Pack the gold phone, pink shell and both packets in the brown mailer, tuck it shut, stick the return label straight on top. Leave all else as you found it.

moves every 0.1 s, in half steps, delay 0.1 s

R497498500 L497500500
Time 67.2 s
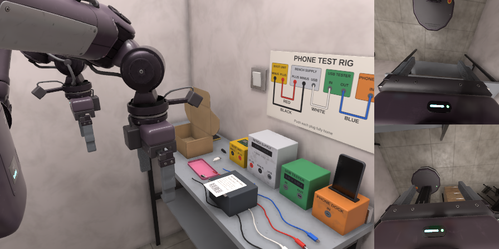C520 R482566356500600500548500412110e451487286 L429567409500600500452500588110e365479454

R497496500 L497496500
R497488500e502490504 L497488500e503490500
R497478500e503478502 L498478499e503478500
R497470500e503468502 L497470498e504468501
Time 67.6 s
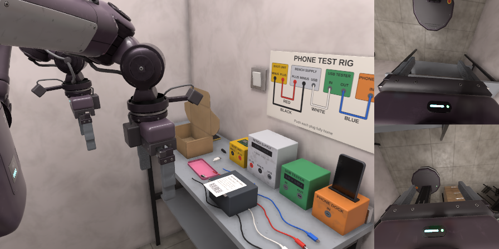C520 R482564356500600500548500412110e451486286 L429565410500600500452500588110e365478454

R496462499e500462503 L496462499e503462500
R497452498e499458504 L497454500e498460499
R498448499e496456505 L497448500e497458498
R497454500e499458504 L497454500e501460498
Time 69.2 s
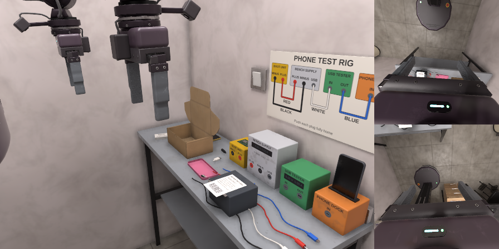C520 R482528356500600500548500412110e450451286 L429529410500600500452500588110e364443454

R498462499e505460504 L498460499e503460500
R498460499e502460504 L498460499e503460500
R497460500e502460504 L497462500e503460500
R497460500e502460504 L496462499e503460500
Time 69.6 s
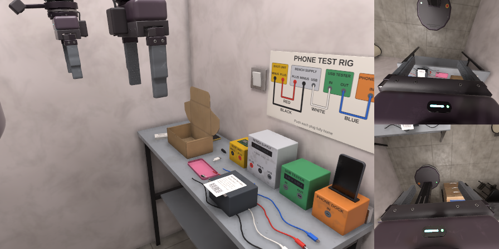C520 R482519356500600500548500412110e451442286 L430520409500600500452500588110e364434454

R496458499e502460504 L496460499e503460500
R496460499e503460502 L497462500e504460501
R497470500e508462503 L497468500e509462502
R497480500e508472503 L497480500e509472502
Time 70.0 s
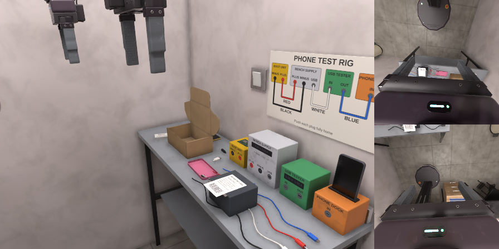C520 R482511356500600500548500412110e451434286 L429512410500600500452500588110e365425454

L497490500e504486501
hold
hold
hold
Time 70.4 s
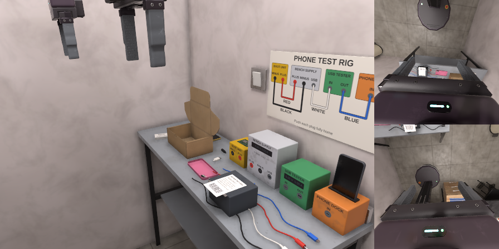C520 R482509356500600500548500412110e452430286 L429510410500600500452500588110e365422454

hold
hold
R500498497501502498500
R505498494503504500500
R509500487504504501500
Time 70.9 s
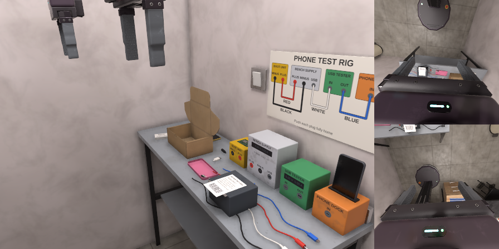C520 R482509355500600500548500412110e451430285 L429510410500600500452500588110e365422454

R513502482507506500500e494508481
R514504478509508502500e491510476
R516506475509510502500e491516471
R518508471512512501500e494522468
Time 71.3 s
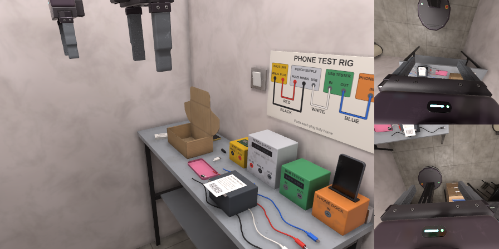C520 R486510352499600505543505410110e450433280 L429510410500600500452500588110e365422454

R520512470513512502500e494526461
R518518469515512503500e492530460
R517524470516514505500e494538458
R516530472516514505500e495544456
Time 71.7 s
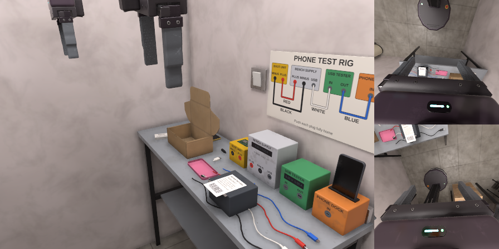C520 R491513345498599516535515407110e448439271 L429510410500600500452500588110e365422454

R511536475518512506500e495548456
R505542484521510508500e496556458
R499548492523508509500e500564460
R494554501523508509500e503568465
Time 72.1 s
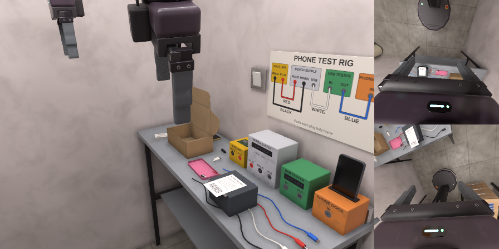C520 R494522340494595531525531408110e447451261 L429510409500600500452500588110e365422454

R488558513523506509500
R480560527523504512500
R476558539522502514500e519586484
R479554549522504514500e524592495
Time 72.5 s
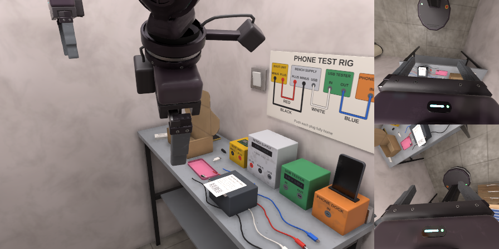C520 R492535342488587548517549415110e448467254 L429510409500600500452500588110e365422454

R483546557520506517500e530590502
R484538563514504518500e535592516
R482532569510502517500e543586529
R478526578507498515500e549572541
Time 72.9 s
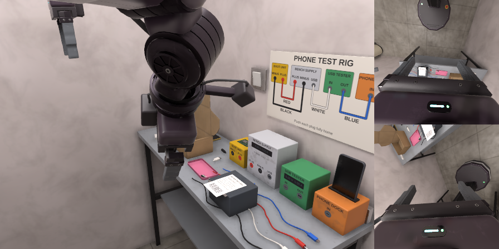C520 R489546354479577561507563423110e454487255 L429510409500600500452500588110e365422454

R472526581503494512500e555562553
R467524582497490510500e558548563
R461520580492486507500e559530568
R460518575490484503500e560518577
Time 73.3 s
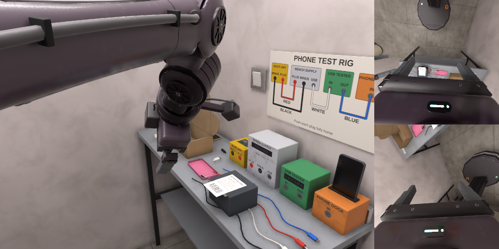C520 R483552372468573561504565424110e466500266 L430510409500600500452500588110e365422454

R460518568487482498500e557508581
R462520559484482495500e553494583 L496500499
R468520551482482491500e547482582 L496500499
R474518538481482486500e543474584
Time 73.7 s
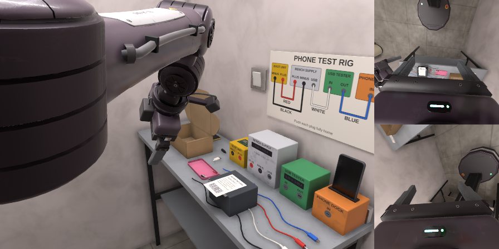C520 R475557388461578549514557419110e479502283 L429510410500600500452500588110e365422454

R482516529479484482500e535466580
R492516521477486481500e528460577
R499514514478488479500e523454574
R507512508479488477500e518452567
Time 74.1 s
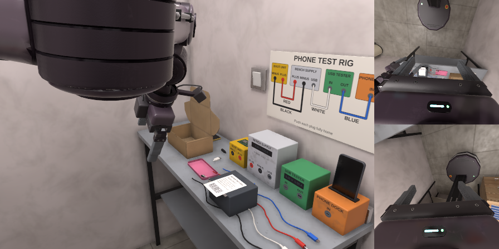C520 R472561395466589530531541414110e486495301 L429510410500600500452500588110e365421454

R516508502481490476500e511454560
R521504498482492477500e504454555
R524502495482494477500e501458553
R523500492484496478500e499462542
